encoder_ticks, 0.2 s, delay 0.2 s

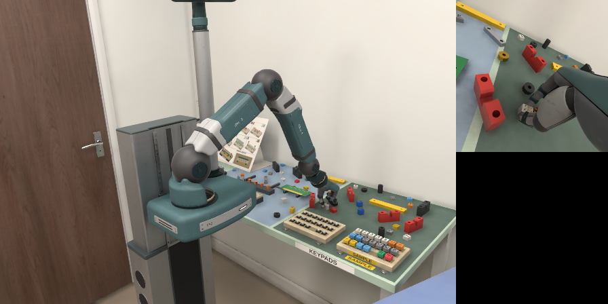R joints -78 48 107 -14 17, 161 573 882, -17 8 -98, 44 90 0, 3, tips 15 33 124, 16 58 125, 7 45 63. Torso joints 711. Base. Camera 822 -563 1518, -70 65 -30, 69 72 -6
1165,2599,3268,1892,2244,3,15,33,124,16,58,125,7,45,63,711,0,0,2048

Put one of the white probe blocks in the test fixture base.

1164,2537,3309,1906,2272,0,18,42,122,18,49,122,7,45,63,711,0,0,2048
